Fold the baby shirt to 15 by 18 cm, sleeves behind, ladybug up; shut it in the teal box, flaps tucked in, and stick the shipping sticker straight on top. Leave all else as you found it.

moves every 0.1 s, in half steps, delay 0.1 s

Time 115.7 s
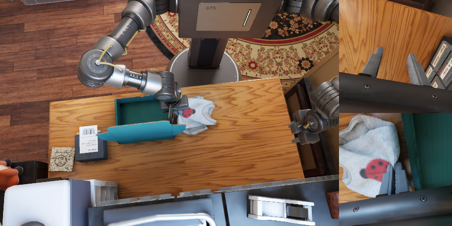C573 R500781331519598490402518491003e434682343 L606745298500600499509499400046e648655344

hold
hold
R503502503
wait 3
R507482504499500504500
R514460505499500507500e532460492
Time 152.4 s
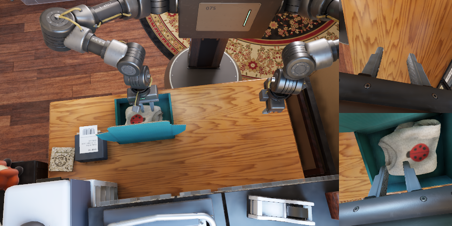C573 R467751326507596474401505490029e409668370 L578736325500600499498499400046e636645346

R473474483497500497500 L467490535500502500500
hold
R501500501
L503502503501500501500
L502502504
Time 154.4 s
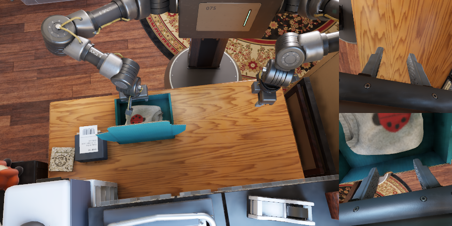C573 R455770344500600508400501491066e406677370 L573734330500600500497500400046e631643346

R502546510503500500500
R502542507503500500500
R500538506501500501500
R502534504
R500530503
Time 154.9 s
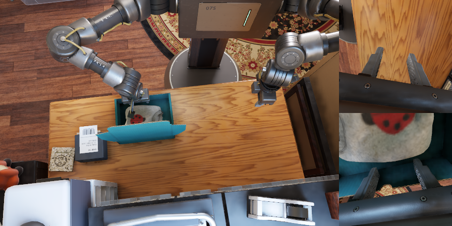C573 R455781345500599511400501491066e407684366 L573734330500600500497500400046e631643346

R500526503e512512481
R500518497
R502508489497500500500
R502502486
R502500486496500499500
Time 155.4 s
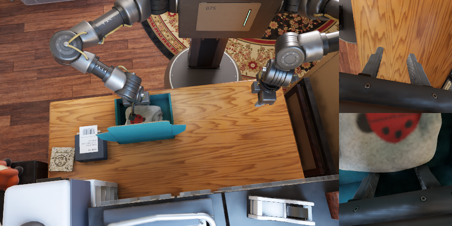C573 R455786343500600510400501491066e408687364 L573734330500600500497500400046e631643346

R502500489496500499500
R503502491
R501502493496500502500
R501500496494500500500
hold
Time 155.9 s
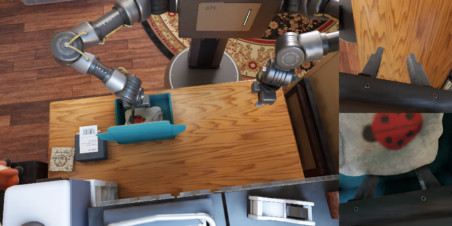C573 R455786340500600507400500491066e408687364 L573734330500600500497500400046e631643346

hold
hold
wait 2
R500500506
R500498508
R500496511
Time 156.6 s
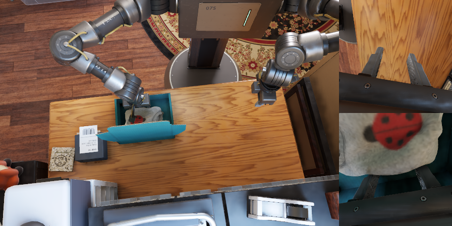C573 R455786340500600506400501491066e408687364 L573734330500600500497500400046e631643346

R500494511
R499484507497500500500
R500472503
R501458501496500499500
R503448500494500500500
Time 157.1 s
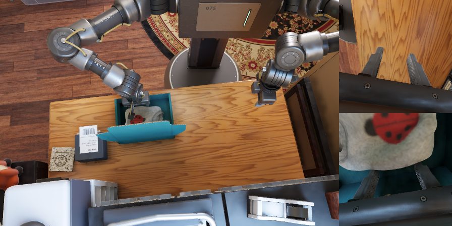C573 R455782342500600504400501490066e406685367 L573734330500600500497500400046e631643346

R501444499494500500500
R501444499494500500500e506464505
R503448494493500499500
R502452489489500498500
R504454484484500496500
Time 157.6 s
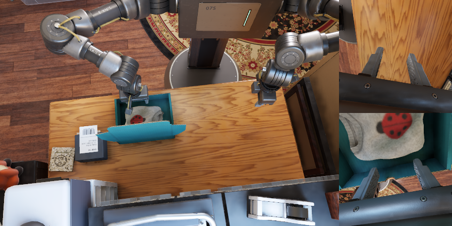C573 R455768340501600498400501490066e405676372 L573734330500600500497500400046e631643346

R506456479484502496500
R509456473484502496500
R510458466484500496500
R510458463483500498500
R511458459483500498500
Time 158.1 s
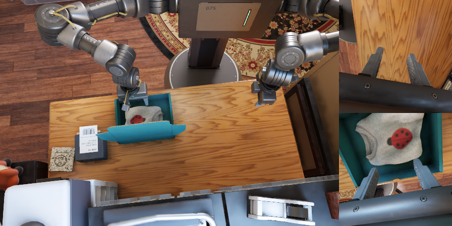C573 R457756333504599485400503491066e403672377 L573734330500600500497500400046e631643346

R511458456484500496500e514482488
R513462457484500496500
R509474473
hold
hold
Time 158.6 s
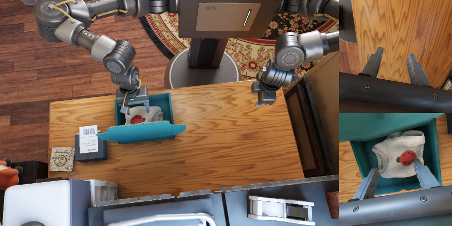C573 R459746323507596472401504490066e404668378 L573734330500600500497500400046e631643346

hold
hold
B499500499
B494500491
B485500476
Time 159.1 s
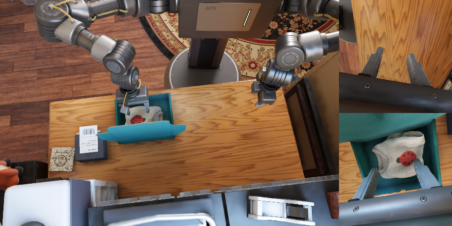C573 R459746323507596472401504491066e404668378 L573734330500600500496500400046e631643346

B475501459
R496498513 L495496512 B466502444
B459502435
L497500509 B457503432
L502502504 B457503432
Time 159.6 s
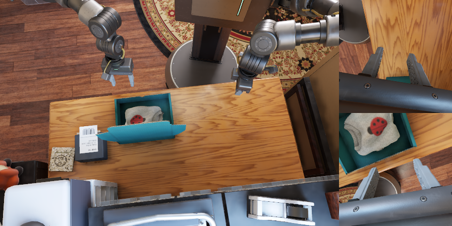C573 R441746358502596471400504509066e398668416 L554734344500600500478500402046e617643348

R504500501 B461502438
B467501451
B476501462
R504502496 B485501474
R503502497 L503504500 B495501490
